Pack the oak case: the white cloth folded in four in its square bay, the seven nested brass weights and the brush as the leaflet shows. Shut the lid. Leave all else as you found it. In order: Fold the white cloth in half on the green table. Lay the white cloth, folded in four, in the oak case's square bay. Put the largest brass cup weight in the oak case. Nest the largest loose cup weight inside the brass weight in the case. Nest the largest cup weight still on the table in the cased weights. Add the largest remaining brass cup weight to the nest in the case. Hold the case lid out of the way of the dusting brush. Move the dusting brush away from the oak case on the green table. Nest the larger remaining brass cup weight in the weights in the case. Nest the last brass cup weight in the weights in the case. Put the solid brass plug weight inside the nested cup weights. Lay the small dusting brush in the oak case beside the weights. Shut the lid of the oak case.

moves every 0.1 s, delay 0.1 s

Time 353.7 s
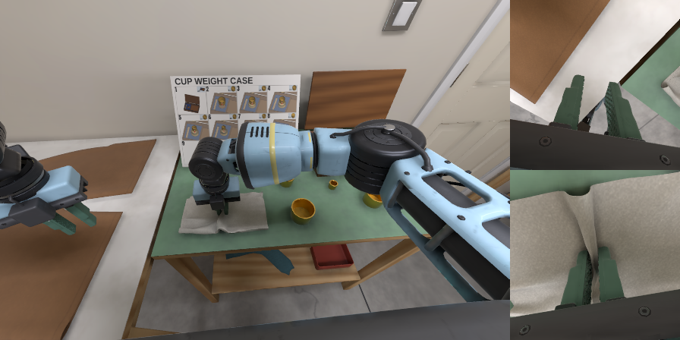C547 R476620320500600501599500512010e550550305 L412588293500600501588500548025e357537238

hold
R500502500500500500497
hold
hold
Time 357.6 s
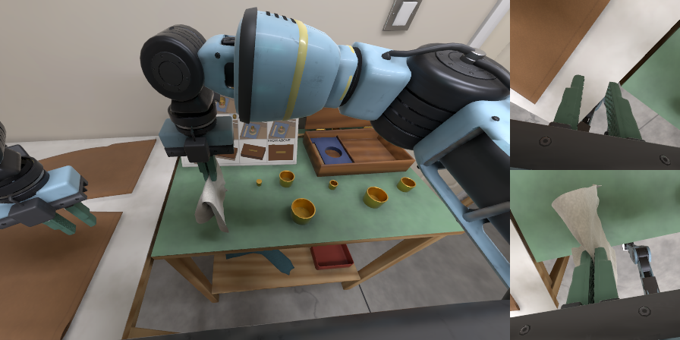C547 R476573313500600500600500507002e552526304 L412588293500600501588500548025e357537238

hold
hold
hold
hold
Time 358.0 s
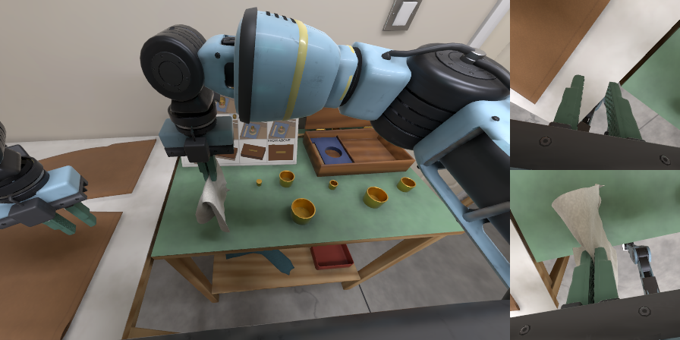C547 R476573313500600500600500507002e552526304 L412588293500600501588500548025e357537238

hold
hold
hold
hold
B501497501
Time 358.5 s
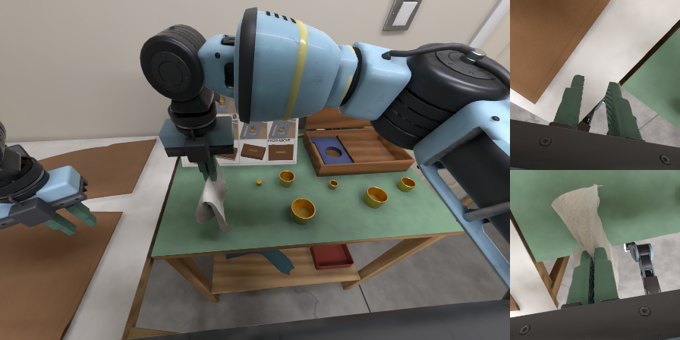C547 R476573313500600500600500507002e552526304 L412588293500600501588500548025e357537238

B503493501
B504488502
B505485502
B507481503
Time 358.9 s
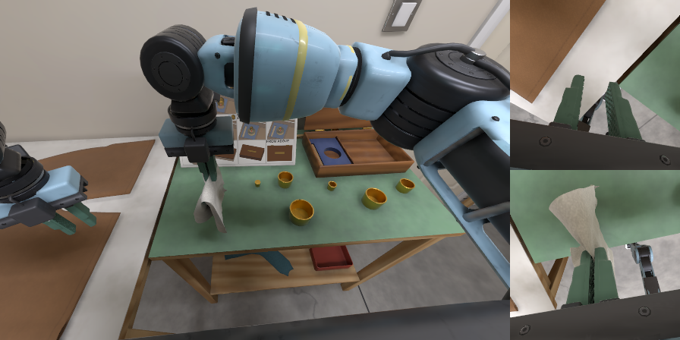C547 R476573313500600500600500507002e552526304 L412588293500600501588500548025e358537238

B508478504
B509475505
B510472505
B512470505
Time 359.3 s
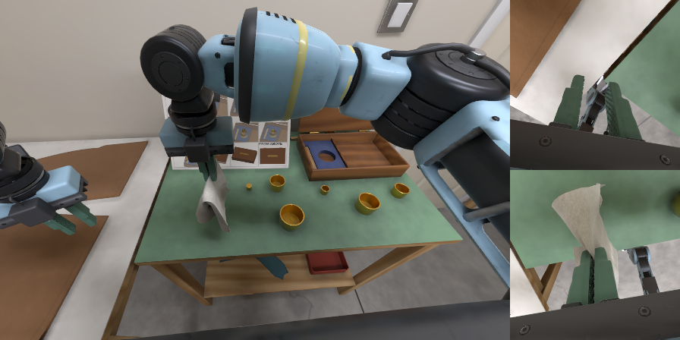C547 R476573313500600500600500507002e552526304 L412588293500600501588500548025e358537238

B512468506
B513466506
B513464506
B514462506
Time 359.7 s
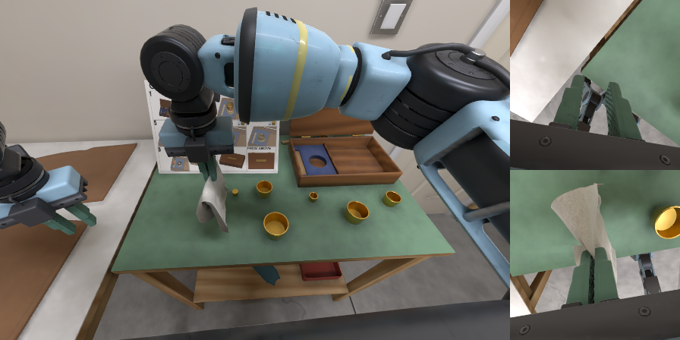C547 R476573313500600500600500507002e552526304 L412588293500600501588500548025e358537238

B514461507
B514461507
B514462507
B514463507
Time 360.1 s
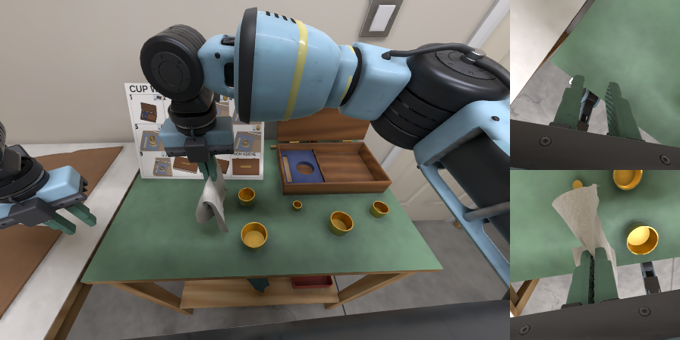C547 R476573313500600500600500507002e552525304 L412588293500600501588500548025e357537238

B514463507
B514464506
B513466506
B512468505
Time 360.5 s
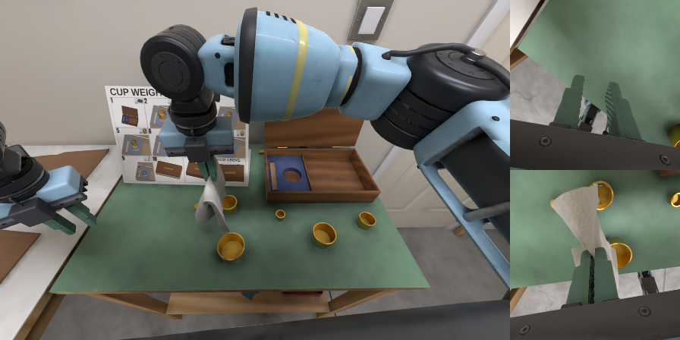C547 R476573313500600500600500507002e552526304 L412588293500600501588500548025e357537238

B511471505
B510473505
B508476505
B507479504
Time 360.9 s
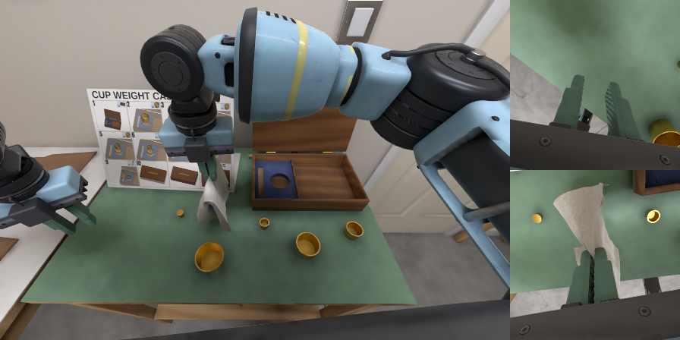C547 R476573313500600500600500507002e552526304 L412588293500600501588500548025e357537238

B506483503
B505487502
B504490501
B502494501
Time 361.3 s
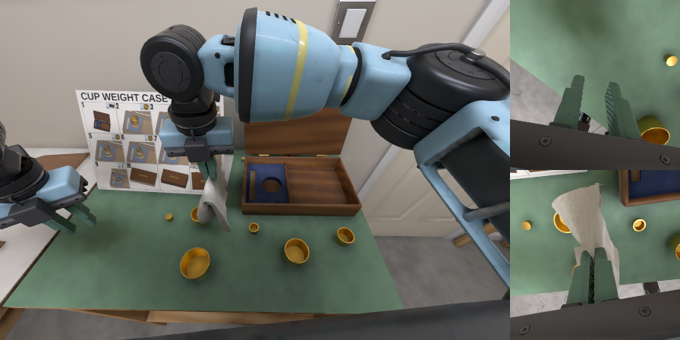C547 R476573313499600500600501507002e552526304 L412588293500600501588500548025e357537238

hold
hold
hold
hold
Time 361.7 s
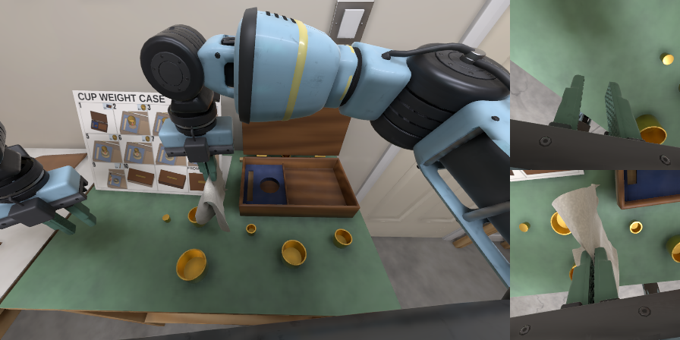C547 R476573313500600500600500507002e552526304 L412588293500600501588500548025e357537238

hold
hold
hold
hold
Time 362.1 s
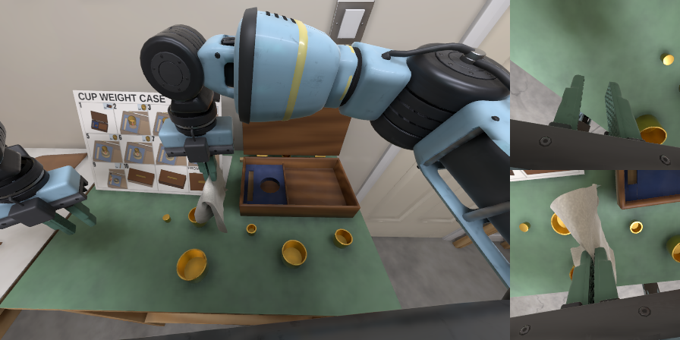C547 R476573313500600500600500507002e552526304 L412588293500600501588500548025e357537238

hold
hold
hold
hold
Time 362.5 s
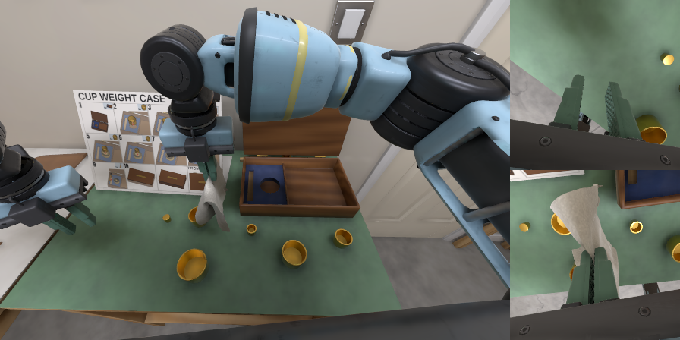C547 R476573313500600500600500507002e552526304 L412588293500600501588500548025e357537238

hold
hold
hold
hold
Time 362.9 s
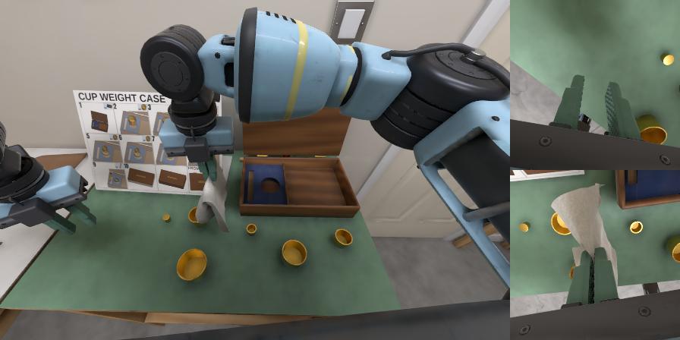C547 R476573313500600500600500507002e552526304 L412588293500600501588500548025e357537238

hold
hold
hold
hold
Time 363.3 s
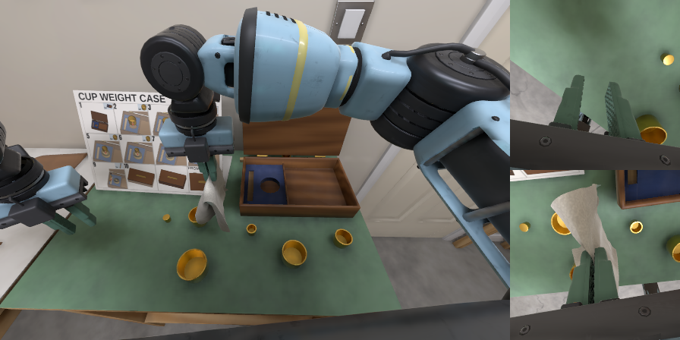C547 R476573313500600500600500507002e552526304 L412588293500600501588500548025e357537238

hold
hold
hold
R514500503
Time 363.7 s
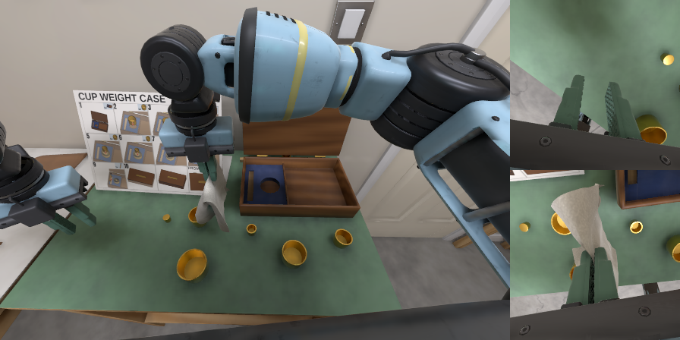C547 R476573313500600500600500507002e552526304 L412588293500600501588500548025e357537238

R530500506500501500500
R542500509
R549500510500501500500
R551500510500502499500e547502497
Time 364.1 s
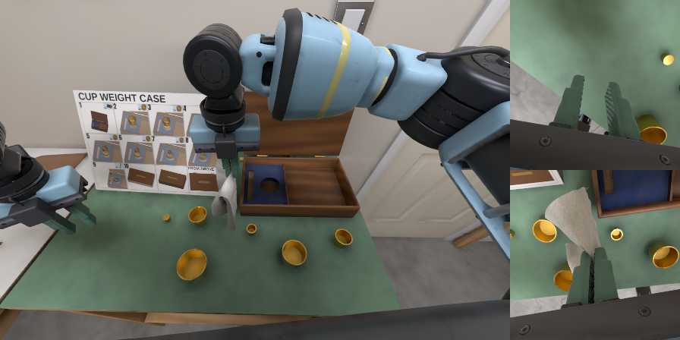C547 R490573316499600500600501506002e563526304 L412588293500600501588500548025e357537238

R551500510e547499493
R551500510499502499500
R551500511
R552502511500501500500
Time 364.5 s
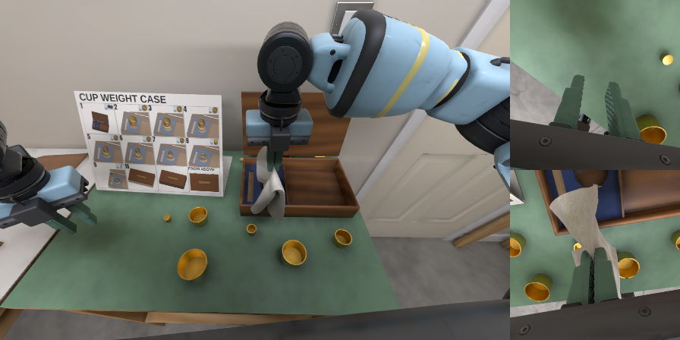C547 R512574320500600500600500503002e584528302 L412588293500600501588500548025e357537238

R552500511500502500500
R551500510
R551500511500502499500e537502480
R552500511e534501479
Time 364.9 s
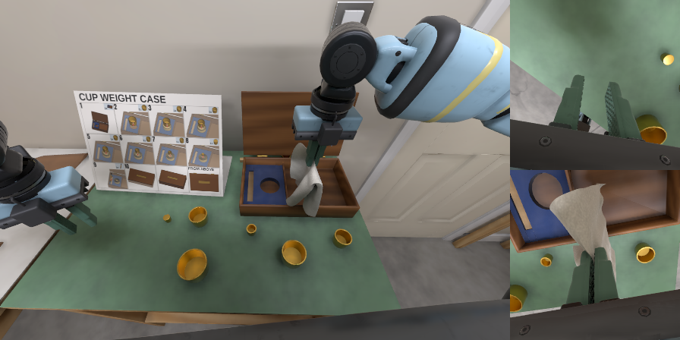C547 R535574325499600500600501501002e602531295 L412588293500600501588500548025e357537238

R552499511e532503478
R551500510500502499500e528505479
R550501511e527505478
R548503511500502500500e522504480
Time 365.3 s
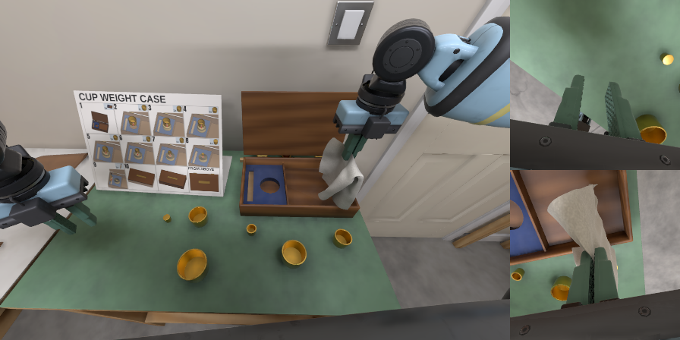C547 R557574329500600500600500499002e616532285 L412588293500600501588500548025e357537238

R545504511
R541508513
R538517514
R530522515500500498500
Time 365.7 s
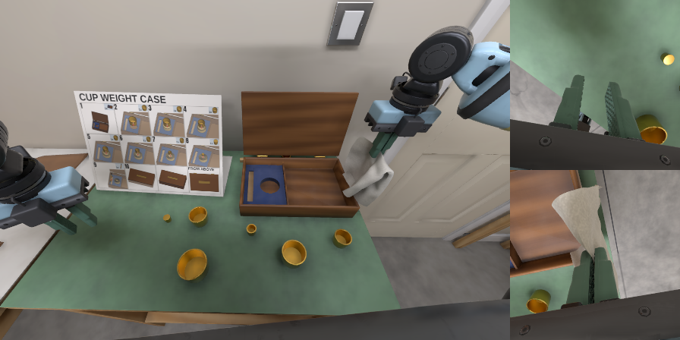C547 R576577334500600500600500498002e625535278 L412588293500600501588500548025e357537238

R521525515
R501523510501500495500
R481519505501500493500
R470517502500500492500
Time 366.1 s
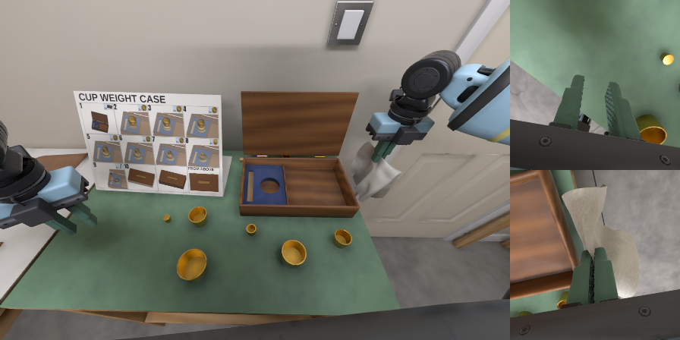C547 R581587339505600500600495497002e625539277 L412588293500600501588500548025e357537238

R469516501500500493500e480500520
R472516501500500493500e479498519
R474516500500501492500e476502520
R474517500500501492500e476505519
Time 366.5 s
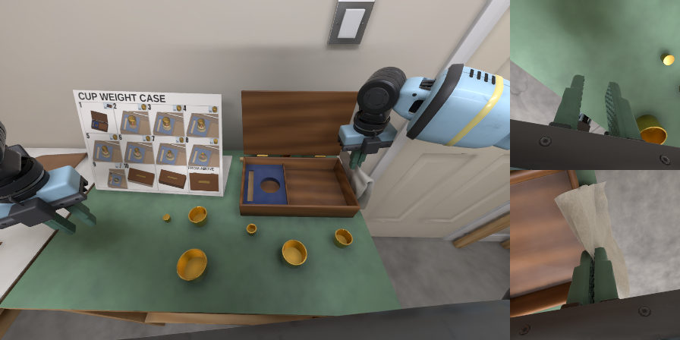C547 R569594340516599500599484497002e617539286 L412588293500600501588500548025e357537238

R475520500500500491500e474506519
R476519501500499491500
R475517501500500492500
R476517500500500492500
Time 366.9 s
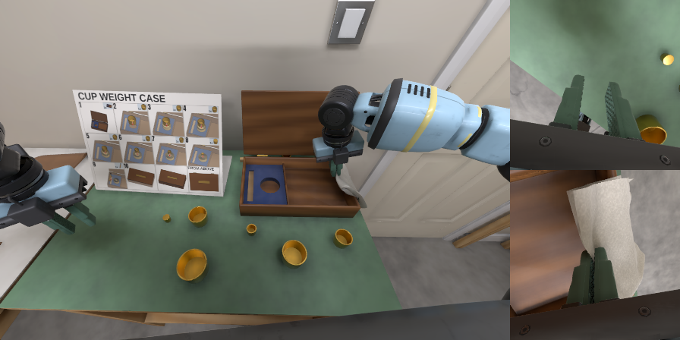C547 R558602340529596499596471497003e605541294 L412587293500600501588500548025e357537238

R477515500500500491500
R479512501500500493500
R480509501500500495500
R481507500500500496500
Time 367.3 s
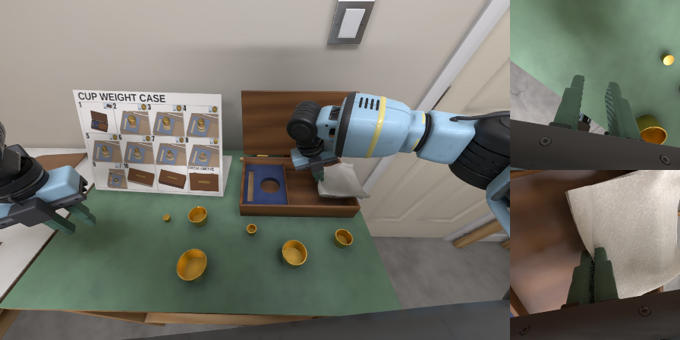C547 R549608340539592499592461497003e592544300 L412587293500600501588500548025e357537238

R480506500500500496500
R480505501500500495500e473500507
R480505500500500495500e473499506
R480503500500500495500e472497505
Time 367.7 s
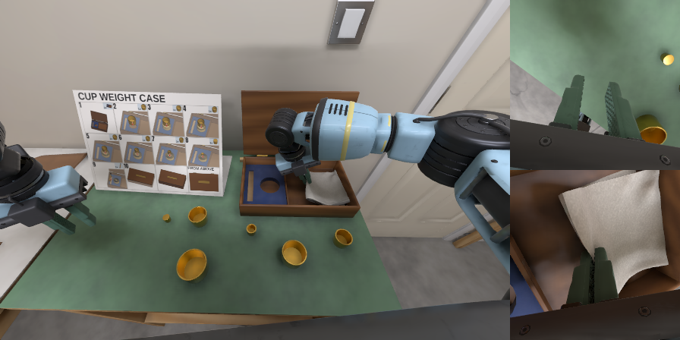C547 R540610341546589499589454497003e581546304 L412587293500600501588500548025e357537238

R482504500500500496500e473495504
R489502501e482495503
hold
R500500500
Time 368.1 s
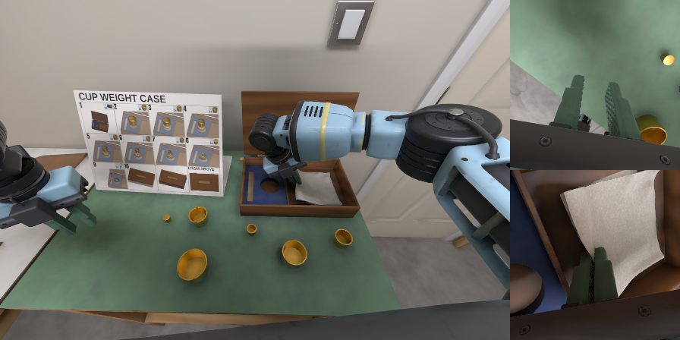C547 R534612341550587498587450497003e571544306 L412588293500600501588500548025e358537238

hold
hold
R500500500500500499500
R500500500500500499518 L507502499500501500540
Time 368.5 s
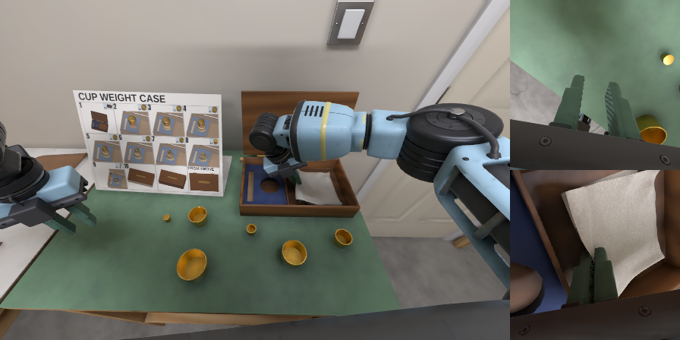C547 R534612341550587499587450497003e571544306 L412588293500600501588500548025e357537238

L519504496500502500540
R498495500 L531507494500503500540
R493487500 L541509492500505500540
R490481500e492482500 L546510490500506500528
